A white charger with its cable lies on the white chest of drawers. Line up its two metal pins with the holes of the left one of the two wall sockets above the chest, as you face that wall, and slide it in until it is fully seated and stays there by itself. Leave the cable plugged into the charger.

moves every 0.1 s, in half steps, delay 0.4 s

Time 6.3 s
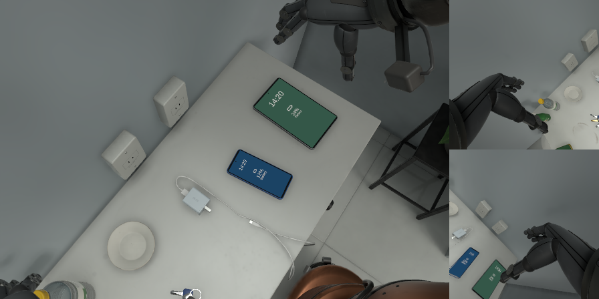C569 R529595321500600501419499558081t513490603i518589604m503590605r489590602e620541276 L464593244500600500582500442081t513510603i518411604m503411605r489410602e537543174

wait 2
Ri501500500r500491501
Rm501500500r500464495
Ri502500500m502500500r502446473
Rr502455456
Rr502478459
Rr501496477
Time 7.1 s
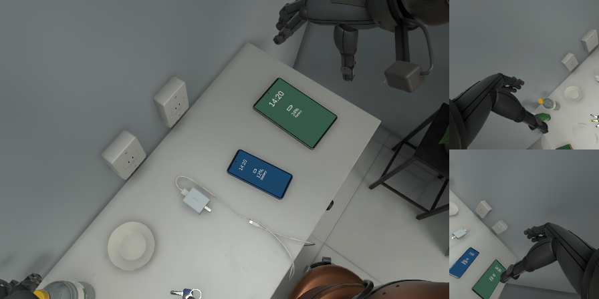C569 R529595321500600501419499558081t513490603i518589604m503590605r489588602e620541276 L464593244500600500582500442081t513510603i518411604m503411605r489410602e537543174

hold
Rt500501500i500499500m500499500r500500497
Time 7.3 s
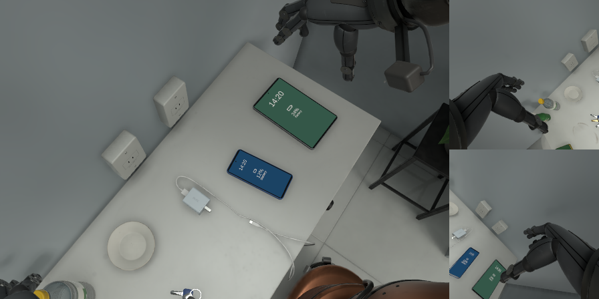C569 R529595321500600501419499558081t513490603i519589604m504590605r489555597e620541276 L464593244500600500582500442081t513510603i518411604m503411605r489410602e537543174

R498504499500498500500t500512501i500492501m500488500
R495512497502494501500
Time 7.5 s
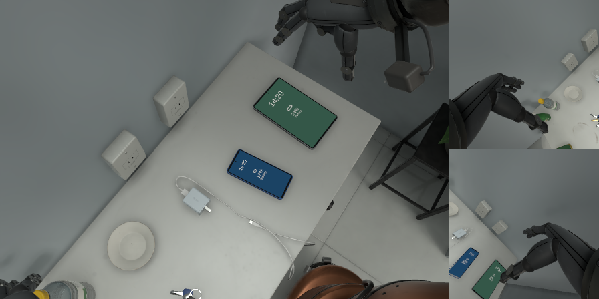C569 R529595321500600501419499558081t513490603i520589604m505590605r491533564e620541276 L464593244500600500582500442081t513510603i518411604m503411605r489410602e537543174

R488526493504488500500t500507501i500493501m500490500
R482540491504480500500t500504500i500495500m500496500
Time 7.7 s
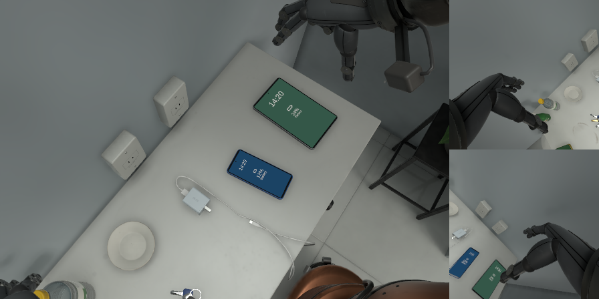C569 R529595321500600501419499558081t513489603i520589604m505590605r492533557e620541276 L464593244500600500582500442081t513510603i518411604m503411605r489410602e537543174

R477552488506474501500t500505500i500498500
R472562485508470502500t500517500i500494501m500494500r500501498
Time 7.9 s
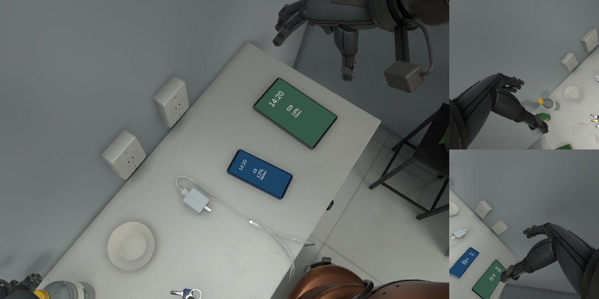C569 R529595320500600501418499558081t513492604i520586605m505587605r492533556e620541276 L464593244500600500582500442081t513510603i518411604m503411605r489410602e537543174

R468568483508466502500t500506500i500497500m500497500r500501500
R468570483508464502500t500497500i500499500m500501500r500500501 L501498498
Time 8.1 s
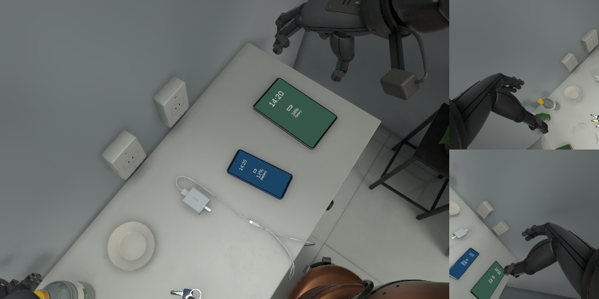C569 R527598320499600502416498554067t513500604i520581605m505578605r491533555e619541276 L464593244500600500582500442081t513510603i518411604m503411605r489410602e537543174

R468570483508466502500t500491500m500503500
R468572483508466502500
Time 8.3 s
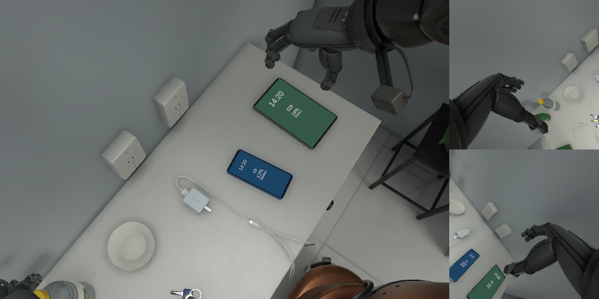C569 R525604319499600504411497546064t513502605i520578605m505577605r491533555e617542278 L464593244500600500582500442081t513510603i518411604m503411605r489410602e537543174

R468570483508466502500
R468570483508464502500
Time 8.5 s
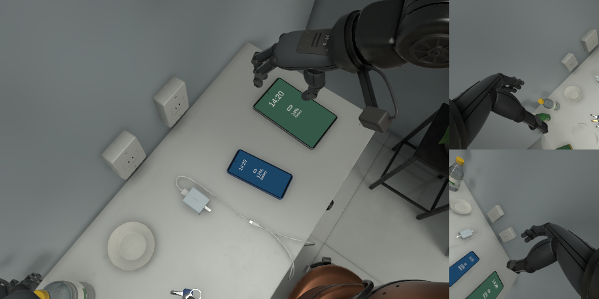C569 R521611317498600507406495534051t513511605i520576606m505574605r491534554e614543280 L464593244500600500582500442081t513510603i518411604m503411605r489410602e537543174

R468570483508464502500
R470570484508466502500
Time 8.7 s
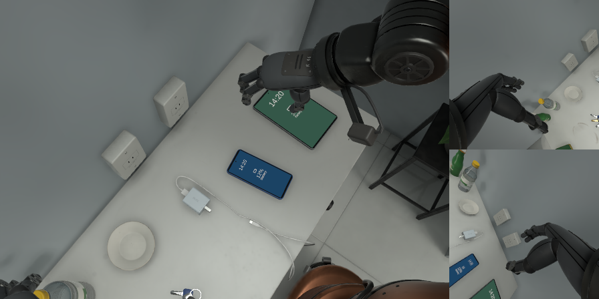C569 R518619315496599510402494521059t513505605i520576606m505576605r491534556e610545283 L464593244500600500582500442081t513510603i518411604m503411605r489410602e537543173

R468572483508466502500
R468570483508466502500
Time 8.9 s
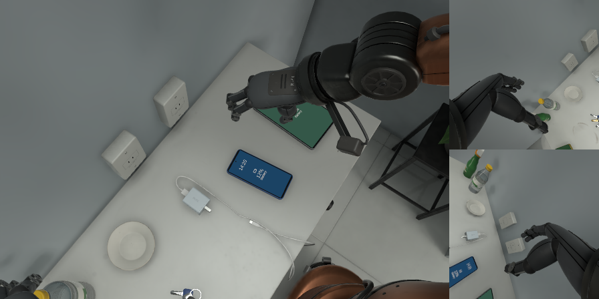C569 R514627313494599513401493508062t513502605i520577606m505577605r491534556e607548287 L464593244500600500582500442081t513510603i518411604m503411605r489410602e537543173

R468570483508464502500 L500500500
R468570483508464502500
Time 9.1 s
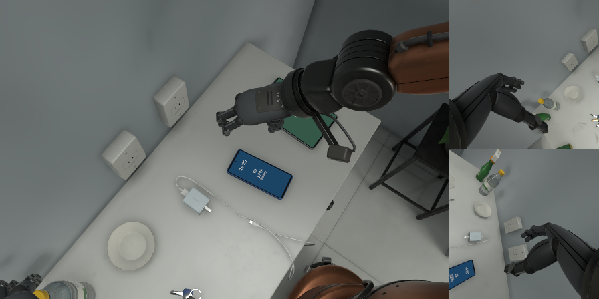C569 R510635312492599515400493494062t513502605i520577606m505577605r491534556e603553292 L464593244500600500582500442081t513510603i518411604m503411605r489410602e537543173

R468572483508466502500
R470572484508466502500
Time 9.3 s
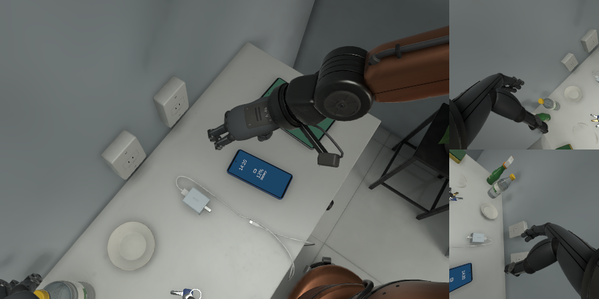C569 R507643310490598517402493481062t513502605i520577606m505577605r491534556e600559298 L464593244500600500582500442081t513510603i518411604m503411605r489410602e537543173

R472572485508468502500
R472574485508470502500
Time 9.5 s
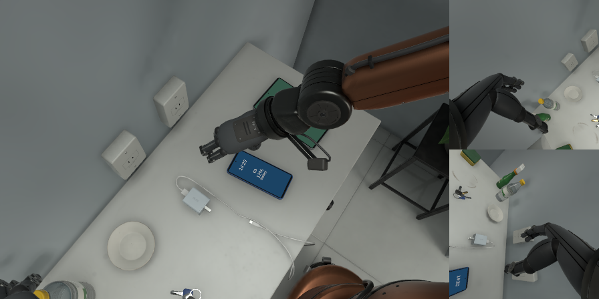C569 R503650308487597518406493467062t513502605i520577606m505577605r491534556e596566303 L464593244500600500582500442081t513510603i518411604m503411605r489410602e537543173

R473576486506472501500
R475576487506474501500
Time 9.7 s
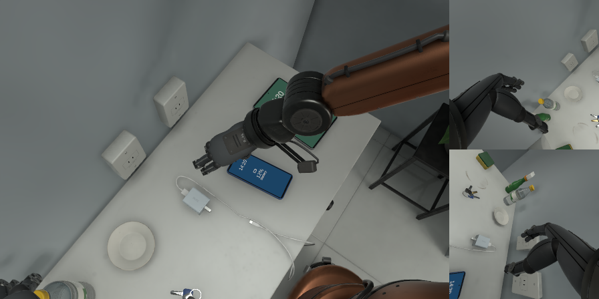C569 R499658306484597519411494455062t513502605i520577606m505577605r491534556e592574308 L464593244500600500582500442081t513510603i518411604m503411605r489410602e537543174

R475580487505476503500
R477578488505478503500
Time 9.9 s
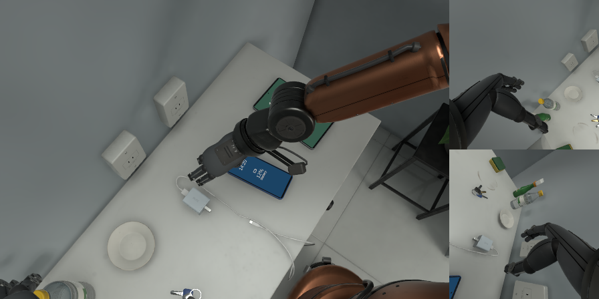C569 R497664305482596520416495446062t513502605i520577606m505577605r491534556e589583312 L464593244500600500582500442081t513510603i518411604m503411605r489410602e537543174

R479574489506480501500
R481562490504482500500
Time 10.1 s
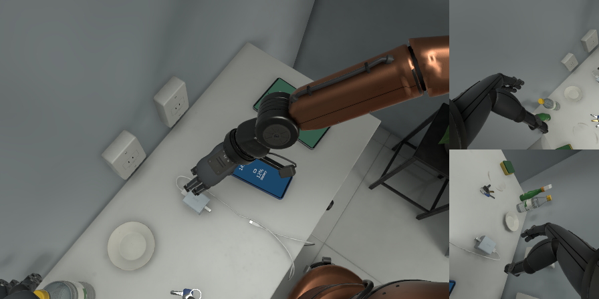C569 R493675303478596520424496435062t513502605i520577606m505577605r491534556e586592314 L464593244500600500582500442081t513510603i518411604m503411605r489410602e537543174

R484546492504486502500
R491530495502492501500
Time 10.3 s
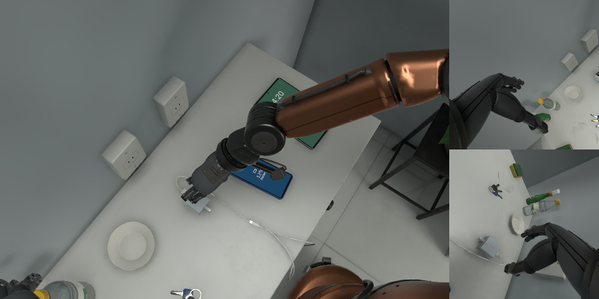C569 R491681302477595520429497430062t513502605i520577606m505577605r491534556e583601315 L464593244500600500582500442081t513510603i518411604m503411605r489410602e537543174

R497516496502496501500
hold
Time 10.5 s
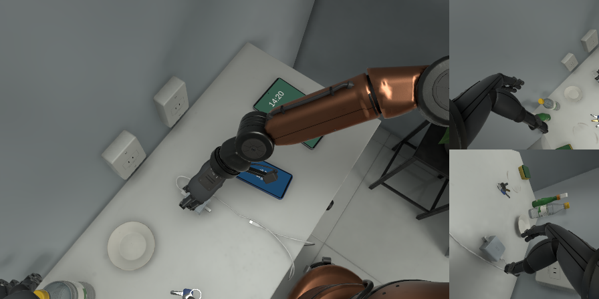C569 R487692301474594520436499423062t513502605i520577606m505577605r491534556e580610314 L464593244500600500582500442081t513510603i518411604m503411605r489410602e537543174

hold
hold
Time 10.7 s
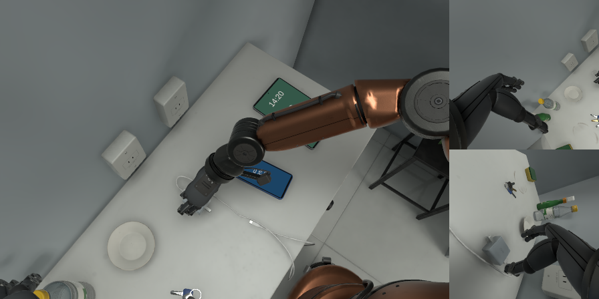C569 R486698300473594520441500419062t513502605i520577606m505577605r491534556e578617313 L464593244500600500582500442081t513510603i518411604m503411605r489410602e537543174

R500500500
R500502500
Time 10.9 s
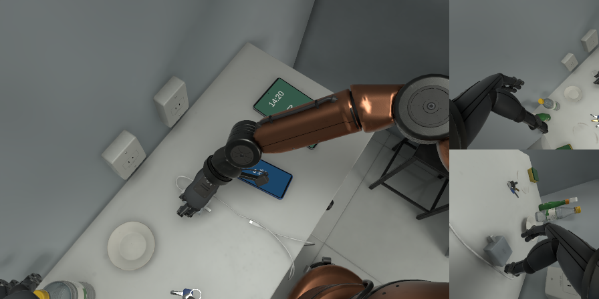C569 R485700300472594520442500418062t513502605i520577606m505577605r491534556e577619313 L464593244500600500582500442081t513510603i518411604m503411605r489410602e537543174

R502510501
R504518505
R503530506500502500500
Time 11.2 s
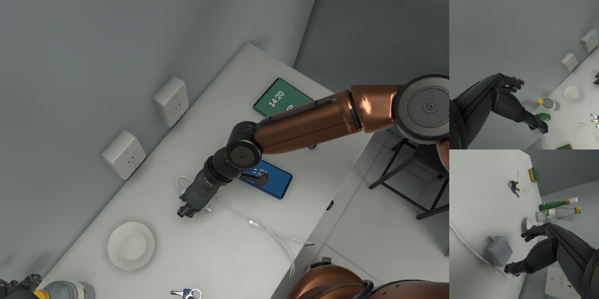C569 R485700300472594520442500418062t513502605i520577606m505577605r491534556e577619313 L464593244500600500582500442081t513510603i518411604m503411605r489410602e537543174

R503536506
R504536502
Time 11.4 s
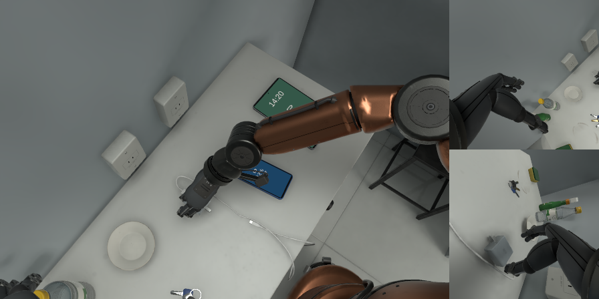C569 R485700300472594520442500418062t513502605i520577606m505577605r491534556e577619313 L464593244500600500582500442081t513510603i518411604m503411605r489410602e537543174

R501532503
R500524500
